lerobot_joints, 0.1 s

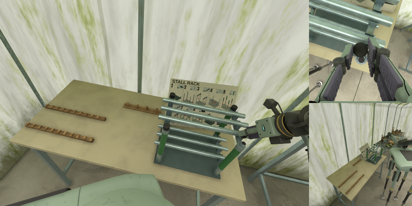R joints 25 110 -43 91 -66 106 7, 606 242 351, 10 44 -89, 98 -22 1, 25. Torso joints 569. Base. Camera 145 63 781, 28 66 -70, 94 -32 9
{"j1.pos": 24.7, "j2.pos": 109.7, "j3.pos": -43.1, "j4.pos": 91.5, "j5.pos": -65.9, "j6.pos": 106.3, "j7.pos": 6.9, "grip.pos": 21, "t1.pos": 569.5, "forward.pos": 0.0, "left.pos": 0.0, "turn_left.pos": 0.0}

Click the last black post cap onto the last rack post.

{"j1.pos": 25.4, "j2.pos": 109.2, "j3.pos": -42.8, "j4.pos": 92.2, "j5.pos": -65.7, "j6.pos": 106.4, "j7.pos": 6.9, "grip.pos": 0, "t1.pos": 569.5, "forward.pos": -0.2, "left.pos": 0.1, "turn_left.pos": 0.0}
